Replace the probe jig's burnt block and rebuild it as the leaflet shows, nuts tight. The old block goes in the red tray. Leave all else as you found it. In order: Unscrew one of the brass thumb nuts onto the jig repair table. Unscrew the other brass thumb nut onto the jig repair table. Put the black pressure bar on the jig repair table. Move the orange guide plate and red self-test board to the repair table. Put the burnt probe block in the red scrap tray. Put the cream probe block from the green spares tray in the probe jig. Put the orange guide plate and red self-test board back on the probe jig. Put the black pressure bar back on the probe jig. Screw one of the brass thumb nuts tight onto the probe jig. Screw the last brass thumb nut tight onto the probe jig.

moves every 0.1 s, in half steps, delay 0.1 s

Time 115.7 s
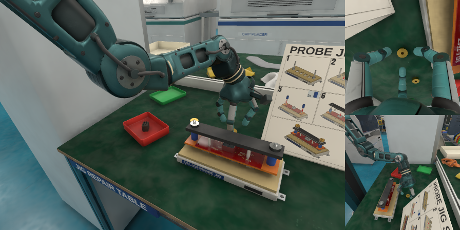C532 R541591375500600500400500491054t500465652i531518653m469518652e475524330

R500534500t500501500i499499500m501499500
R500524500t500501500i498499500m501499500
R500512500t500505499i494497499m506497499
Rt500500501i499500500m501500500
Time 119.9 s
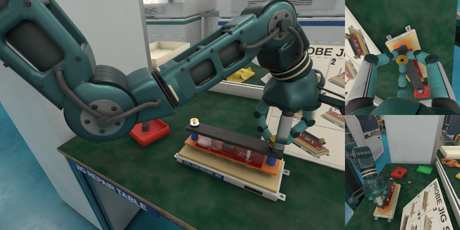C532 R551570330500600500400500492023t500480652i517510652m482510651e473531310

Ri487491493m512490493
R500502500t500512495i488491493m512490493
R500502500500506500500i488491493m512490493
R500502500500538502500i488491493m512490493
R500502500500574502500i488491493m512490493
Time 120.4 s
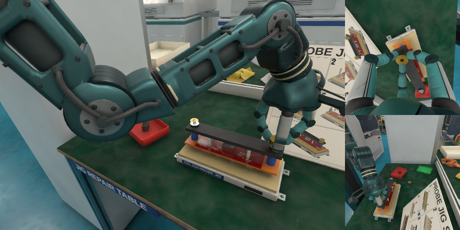C532 R551570330500600501400500497023t500480652i517510652m482510651e473531310

R500502500500592500500i488491493m512490493
R500502500498596500500t500510495i489491494m511491494
R500502500498594501500t500512494i488490493m512490493
R500502500500594502500i488490493m512489493
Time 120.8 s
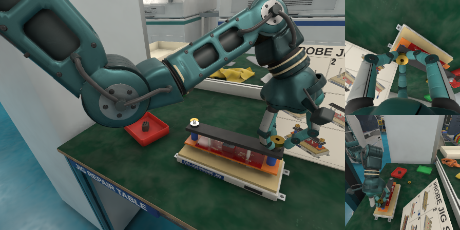C532 R551570330500600501415500552023t500480652i517510652m482510651e477528314

R500502498500596500500i488490493m512489493
R500502498500588500500t500511495i488490493m512489493
R500500498500556502500i488490493m513489493
Ri488490493m513489493
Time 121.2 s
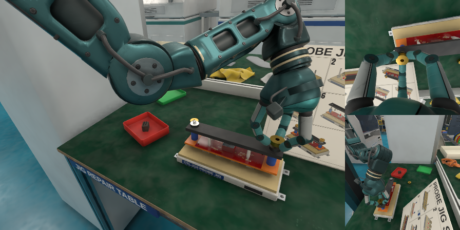C532 R551570330501600500471500596023t500481651i517510652m482510651e485522320

Ri488490493m513489493
R500500498500500500500i488490493m512489493
Ri488490493m512489493
Ri488490493m512489493
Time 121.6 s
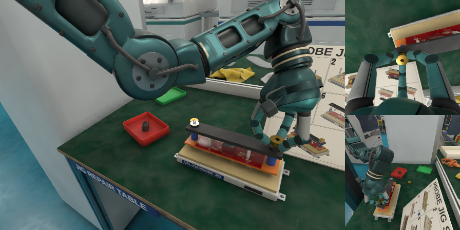C532 R551570330500600500476500597023t500480651i517510652m482510651e487521320

Rt500508496i491493495m510492495
R500502500t500503499i497497499m503497499
R500502502t500499500i501500500m499500500
R499500506t500499500m499501500
R497500512t500499500i501501500m498501500
R496500517t500498500i502501500m498501500
R491500520t500496499i506504500m495503500
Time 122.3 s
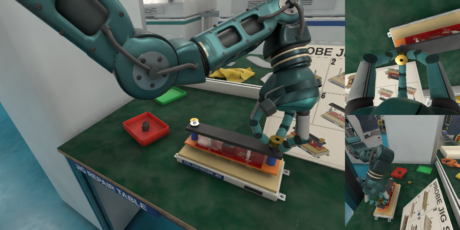C532 R551570331500600500476500597028t500477652i518510652m481511652e487521321

R477500519t500492499i510506500m492505500
R462502519t500493499m493504501
R465502530t500496499m495503501
R483500541
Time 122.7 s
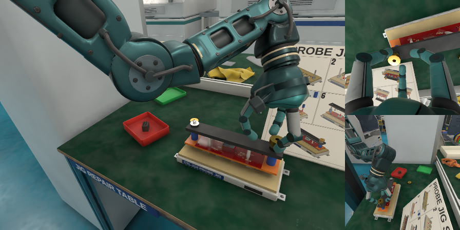C532 R546570334500600500476500597047t500465652i526515652m474515652e484522322

R507500543t500501500
R530500537t500503501
R547500516
R557500494t500500501
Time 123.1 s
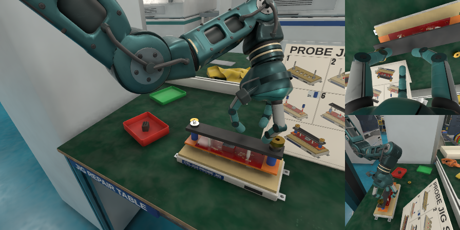C532 R545570342500600499476500597049t500467652i528516652m472516653e485520326

R543502470
R521502452t500493502
R490502450t500491503
R465502458t500491503
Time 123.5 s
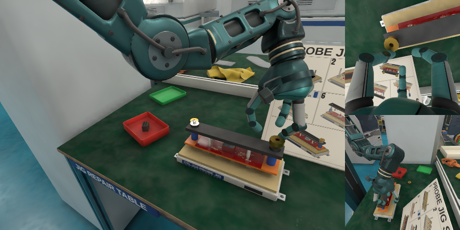C532 R554570341500600500475500597045t500473651i529516652m472516653e491516326

R449502481t500494501
R450500504t500499500
R466502526t500502499
R486502540t500504499
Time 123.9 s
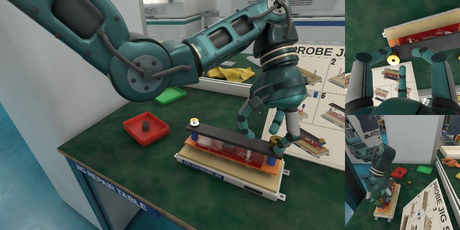C532 R546570334501600500475500597052t500462654i529516652m472516653e484523322

R510500542
R530500537t500503499
R547498516
R553500493
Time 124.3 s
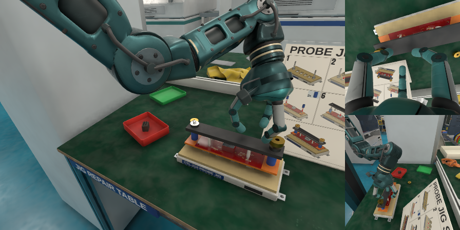C532 R546570342500600500476500597048t500469652i529516652m472516653e485520326

R543502470
R523504452t500493502
R493502449t500492502
R466502456t500491503
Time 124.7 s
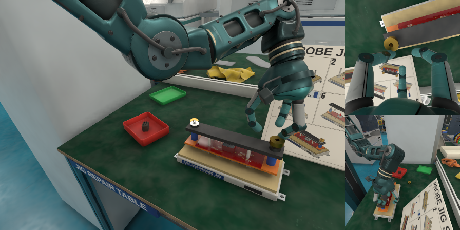C532 R554570339500600500475500597045t500473651i529516652m472516653e491516326

R450502479t500494501
R450502504
R466502528t500502500
R485502542t500504500
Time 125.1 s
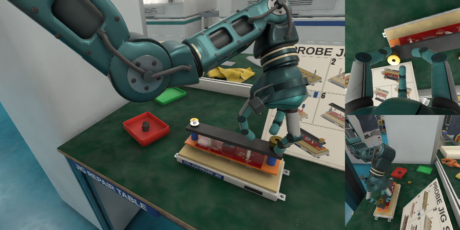C532 R546570334501600500475500597052t500463653i529516652m472516653e484523322

R510500542t500504499
R530500535
R545498516t500502499
R553500493
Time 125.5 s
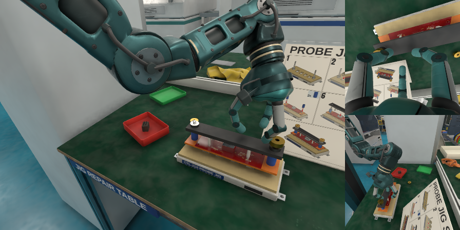C532 R546571343500600500476500597048t500469652i529516652m472516653e486520326

R543502470t500495501
R523502452t500493502
R493502449t500491503
R466502456t500491503
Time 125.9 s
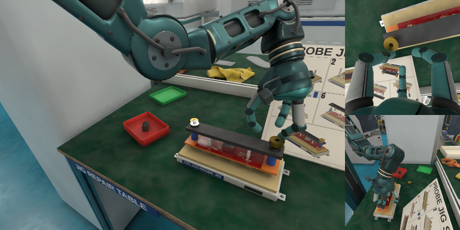C532 R554571340500600500475500597046t500472651i529516652m472516653e491516326

R448502478t500494502
R450500504t500499500
R466502526t500502499
R486502540t500504499
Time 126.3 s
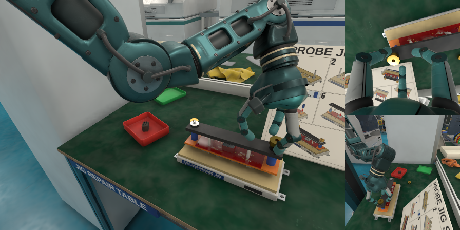C532 R546570334501600500475500597052t500463654i529516652m472516653e484523322

R510502542
R530500537
R547498516t500502500
R553500493t500498500
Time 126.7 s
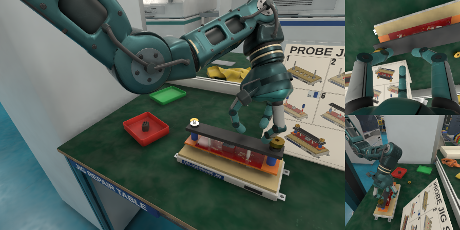C532 R546571343500600500476500597048t500469652i529516652m472516653e485520326

R543502470
R523502452t500493502
R492502450t500491502
R470502457t500490503
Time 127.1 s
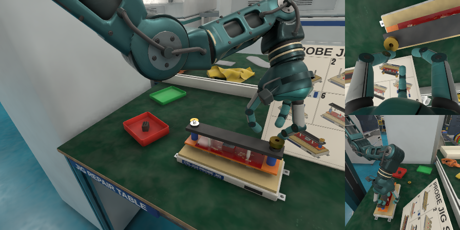C532 R554571340500600500475500597045t500473651i529516652m472516653e491516326

R472502466t500494501
R490500473
R504500483t500502500
R507502489t500504499
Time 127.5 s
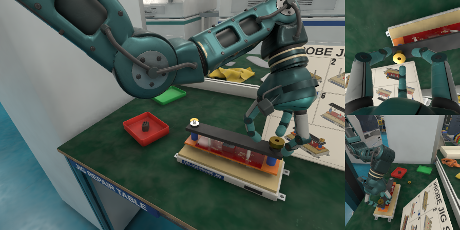C532 R551571332501600500475500597052t500463653i529516652m472516653e487521321

R504502493
hold
hold
hold
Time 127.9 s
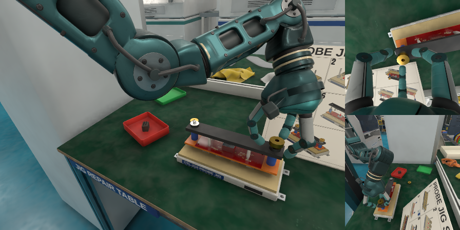C532 R552571330500600500475500597050t500466652i529516652m472516653e487521320

hold
hold
hold
hold
